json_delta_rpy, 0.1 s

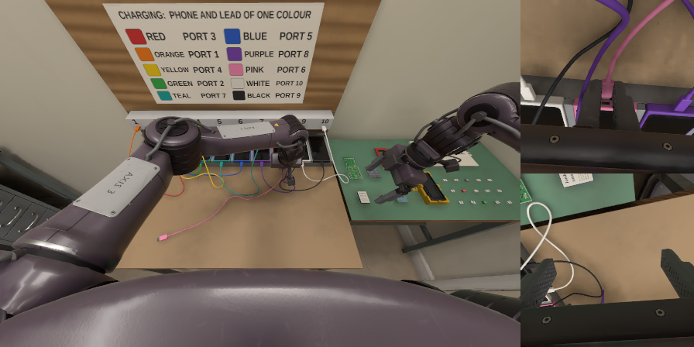R 410 -361 176, 3 25 -97, -99 12 0, 110. L 571 -98 50, 39 0 -92, 0 100 0, 11. Base. Head 0 55. Camera 128 -4 638, 57 0 -82, 0 -100 0

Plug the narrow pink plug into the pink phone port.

{"left": {"position": {"x": 2.7, "y": -0.2, "z": 0.0}, "grip": 0.00}}
